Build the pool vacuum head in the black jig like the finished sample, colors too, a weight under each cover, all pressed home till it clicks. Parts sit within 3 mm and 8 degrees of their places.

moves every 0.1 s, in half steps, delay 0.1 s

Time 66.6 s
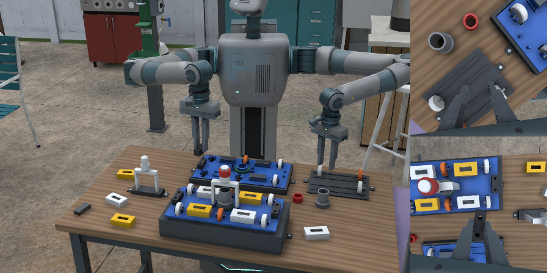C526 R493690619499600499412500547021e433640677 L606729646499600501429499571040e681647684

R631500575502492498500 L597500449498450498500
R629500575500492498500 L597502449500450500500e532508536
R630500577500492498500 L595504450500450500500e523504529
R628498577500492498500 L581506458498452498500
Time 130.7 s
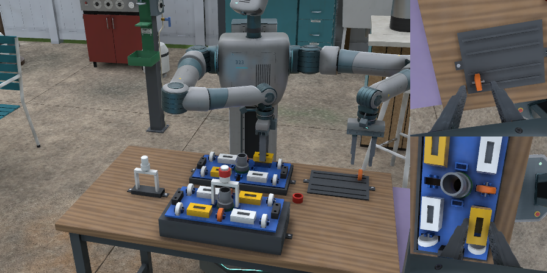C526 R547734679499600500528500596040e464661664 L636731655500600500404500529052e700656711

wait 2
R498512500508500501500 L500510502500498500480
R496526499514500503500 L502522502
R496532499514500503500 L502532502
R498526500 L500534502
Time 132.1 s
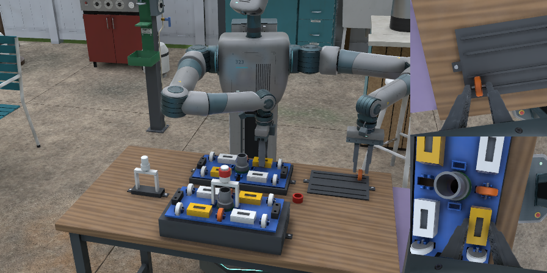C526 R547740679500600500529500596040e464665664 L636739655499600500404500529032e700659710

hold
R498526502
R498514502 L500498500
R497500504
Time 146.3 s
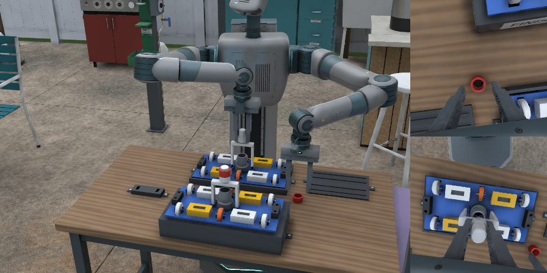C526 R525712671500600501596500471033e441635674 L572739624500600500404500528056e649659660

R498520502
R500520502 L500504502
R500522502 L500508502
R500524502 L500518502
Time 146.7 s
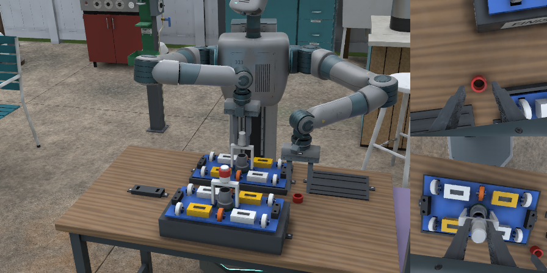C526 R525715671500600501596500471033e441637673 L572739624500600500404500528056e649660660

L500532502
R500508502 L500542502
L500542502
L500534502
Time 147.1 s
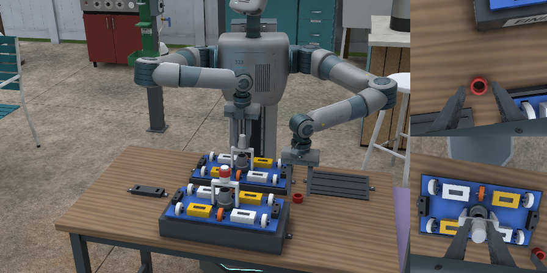C526 R525717671500600501596500471033e441639673 L572745625500600500404500528056e648663660

hold
L500508502
hold
hold
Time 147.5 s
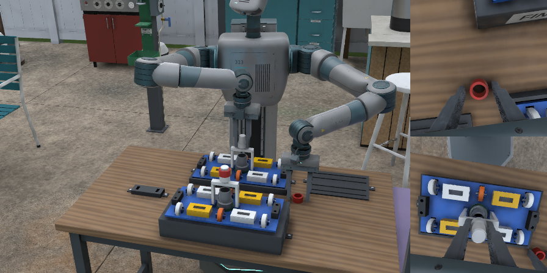C526 R525717671500600501596500471033e441639673 L572748624500600500404500528056e648665660

hold
R499514504
R499522504
R499532504
R500538502
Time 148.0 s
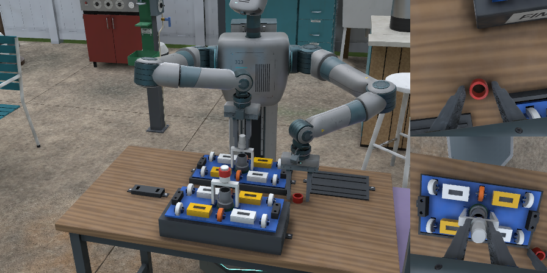C526 R525717671500600500596500471033e441639673 L572748625500600500404500528056e648665660

R499540504500500500500
R501536504
R501520504
R501502506
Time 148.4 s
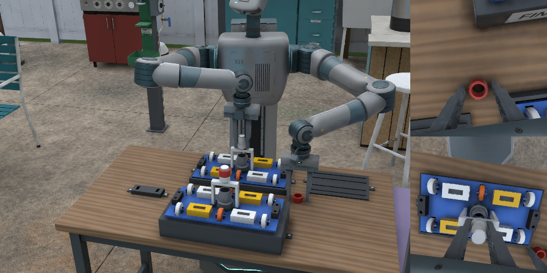C526 R525718671500600499596500470033e441639673 L572748625500600500404500528056e648665660

R501498506
hold
hold
hold
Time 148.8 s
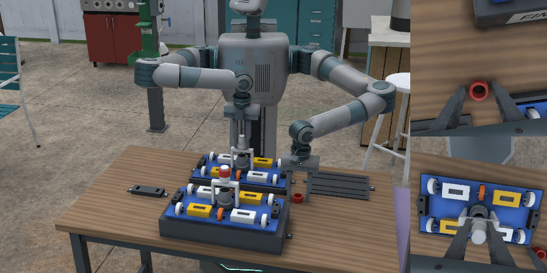C526 R525718671500600499596500470033e441639673 L572748624500600500404500528056e648665660

hold
hold
R501498506502500498515 L500498502500500500460
L500498502500500500460
L500498502500500500460
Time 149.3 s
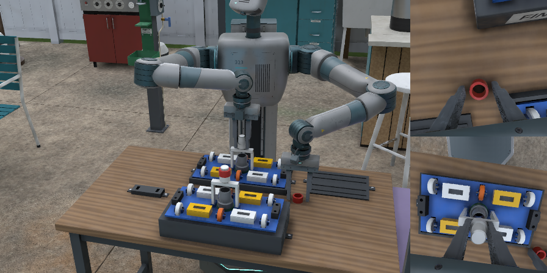C526 R525718671500600500596500470048e441639673 L572748624500600500404500528036e648665660

R500498502 L500498502500500500490
L500500502500500500490
L500500502500500500490
hold
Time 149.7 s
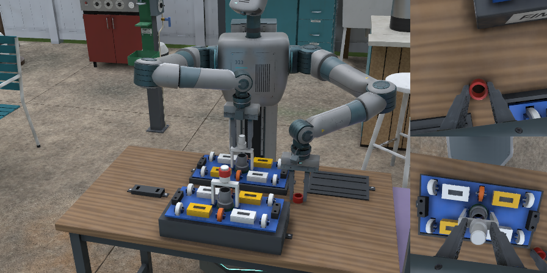C526 R525717671500600500596500470048e441639673 L572748624500600500404500528036e648665660

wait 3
R500474502e501480504 L500484502
R500450502 L498464502
R500428502 L495430503e500460498
R500422502 L492402509
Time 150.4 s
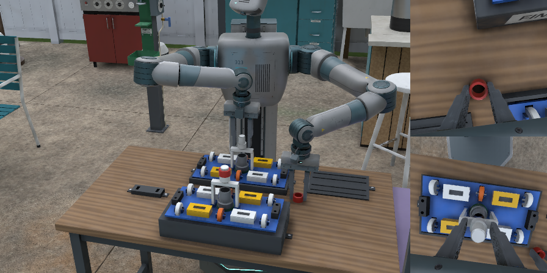C526 R525713671500600500596500470048e441634674 L572745624500600500404500528036e649662660

R500422502 L485382516
R498418502 L477374524
R485408503 L465376534
R466398506 L455382547e473434493
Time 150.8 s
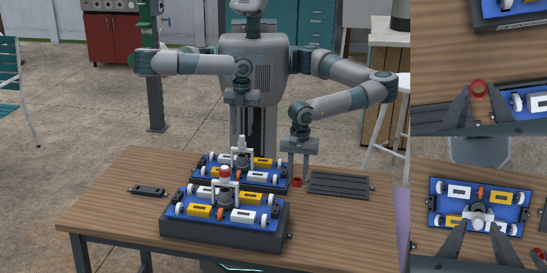C526 R525700671500600500596500470048e440627677 L570727627500600499404500528036e648652660

R431410512 L442394559e459438488
R395434517 L432404569e452442487
R368466520 L423420577e444450486
R356486520 L415434584e436456484
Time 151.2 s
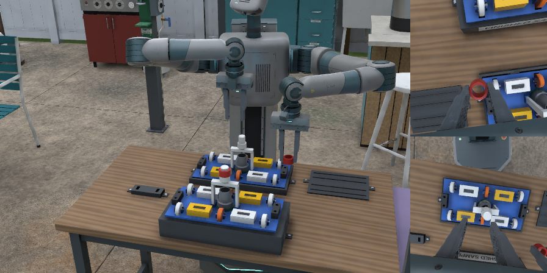C526 R514686673501600500595499470048e426622687 L561709636500600499404500528036e641641658

R354498520 L411448587e426462482
R354502520 L410458591e420464483
R356512520 L407468595e413468484
R360524521 L407476595
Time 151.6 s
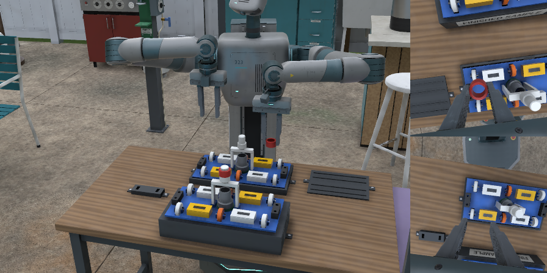C526 R489686675501600500596499470048e406628703 L546701650500600499404500528036e629634656

R366544520 L407484597
R375562518e419562599 L410490593
R391586517 L425504578
R410604514 L444518559
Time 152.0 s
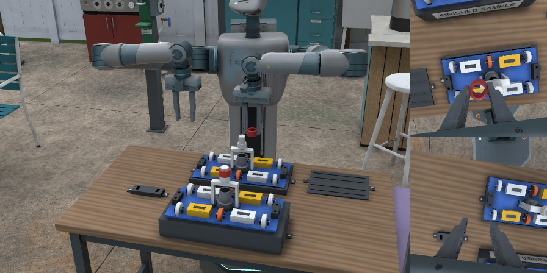C526 R467693678501600500596499470048e391638720 L530698666500600499404501528036e612630654

R435622512 L470518533
R456628508 L489512516
R475618505
R487596504
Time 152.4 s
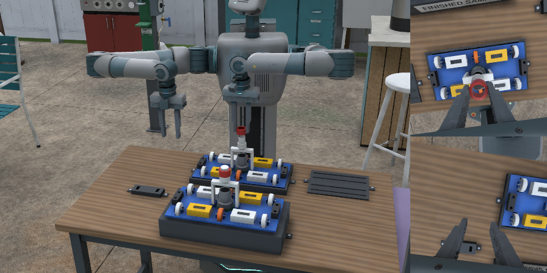C526 R456714680501600501596499470048e385650728 L524701671500600500404500528036e608631653

R495560503e497524504
Re500508500
R502506500
hold
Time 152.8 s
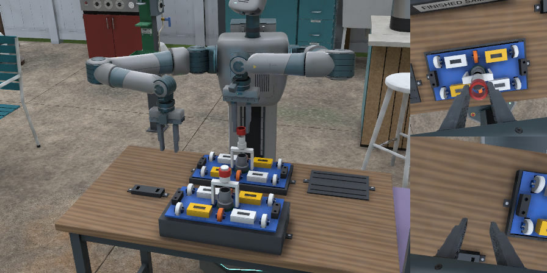C526 R454724680500600500596500470048e385653729 L524701671500600500404500528036e607631653

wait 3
R504496501 L504498501
hold
hold
L504498503
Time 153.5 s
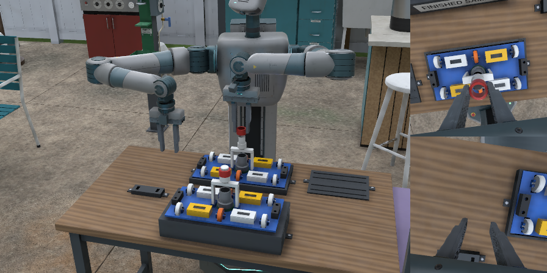C526 R455724680500600500596500470048e385653728 L525701671500600500404500528036e608631653

R504498503
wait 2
L504504501
L504512501
L504518501
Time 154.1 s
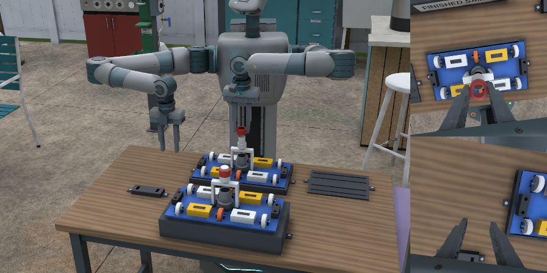C526 R455724680500600500596500470048e385653728 L525701671500600500404500528036e608632653

L504520501
L504524501
L502530502
L504538503
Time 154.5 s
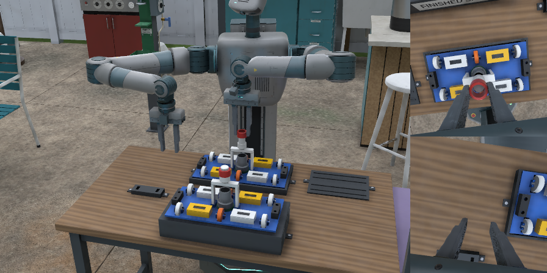C526 R455724680500600500596500470048e385653728 L525705671500600500404500528036e608634653

L501540504
L504540503
L503538505
L504528503
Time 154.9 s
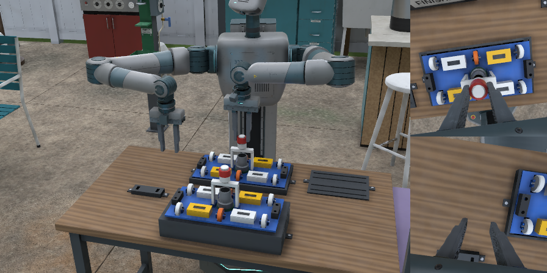C526 R455724680500600500596500470048e385653728 L525711671500600500404500528036e608637652

L504526503
L504512503
L504500503
L504496503
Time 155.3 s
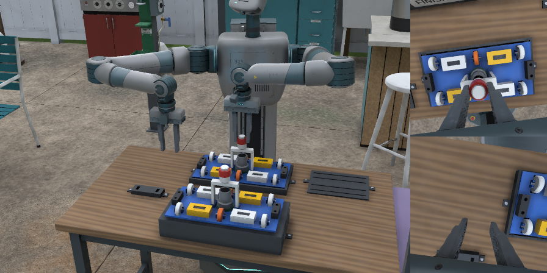C526 R455724680500600500596500470048e385653728 L525711671500600499404500527036e608638652

hold
hold
hold
hold
L503496505502500500534
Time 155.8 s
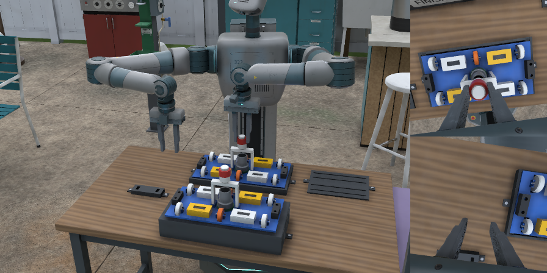C526 R455724680500600500596500470048e385653728 L525711671500600499404500528036e608638652

hold
hold
hold
hold
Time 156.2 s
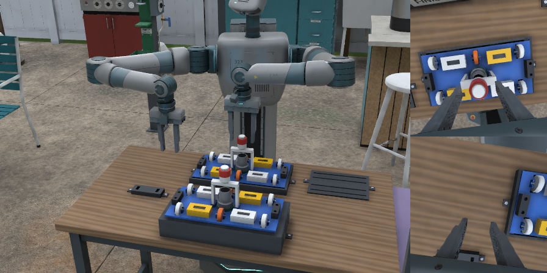C526 R455724680500600500596500470048e385653728 L525711671500600500404499528070e608638652

hold
L502474500
L502450500
L502430500
L504422503
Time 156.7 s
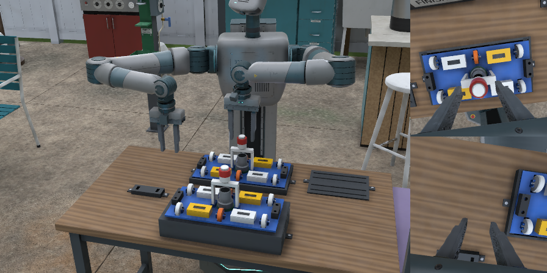C526 R455724680500600500596500470048e385653728 L525706671500600500404500528070e608634653

L516412501e515444517
L535404498
L570412497
L601432494
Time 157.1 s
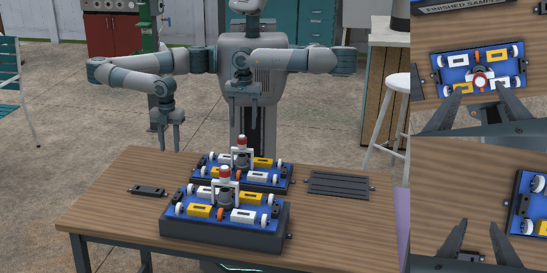C526 R455724680501600500596500470048e385653728 L528692671500600500404500528070e614625656

L627462493
L636486491
L640502489
L638512491500500498500
